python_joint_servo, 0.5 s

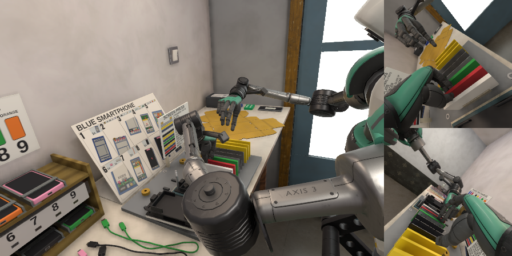R joints 44 51 -25 87 127 -82 -71, 483 -192 164, 1 57 -82, 0 82 57, 79, tips 15 -1 125, 24 94 125, 6 93 125, -10 40 66, -21 39 60. L joints 77 25 -75 85 91 -57 -42, 520 -60 81, 15 -8 -99, 2 100 -8, 2, tips 15 -38 124, 24 -54 125, 6 -56 124, -10 -40 65, -22 -39 59. Torso joints 259. Base. Camera 198 558 494, 47 -79 -38, -87 -48 -9
right.servo_j([0.764, 0.896, -0.438, 1.526, 2.215, -1.430, -1.245])
right.gripper.move(0.079)
right.move_thumb(0.015, -0.001, 0.125)
right.move_index(0.024, 0.094, 0.125)
right.move_middle(0.006, 0.093, 0.125)
right.move_ring(-0.010, 0.040, 0.066)
right.move_little(-0.021, 0.039, 0.060)
left.servo_j([1.352, 0.435, -1.304, 1.484, 1.594, -0.999, -0.731])
left.gripper.move(0.002)
left.move_thumb(0.015, -0.038, 0.124)
left.move_index(0.024, -0.054, 0.125)
left.move_middle(0.006, -0.056, 0.124)
left.move_ring(-0.010, -0.040, 0.065)
left.move_little(-0.022, -0.039, 0.059)
torso.move(0.259)
base.move(0.000, 0.000, 0.000)

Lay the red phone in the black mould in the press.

right.servo_j([0.763, 0.898, -0.436, 1.530, 2.216, -1.429, -1.244])
right.move_thumb(0.015, 0.000, 0.124)
left.servo_j([1.420, 0.442, -1.302, 1.504, 1.631, -1.038, -0.693])
left.gripper.move(0.000)
left.move_thumb(0.017, -0.054, 0.119)
left.move_index(0.022, -0.046, 0.122)
left.move_middle(0.005, -0.049, 0.121)
left.move_ring(-0.010, -0.040, 0.059)
left.move_little(-0.020, -0.040, 0.054)
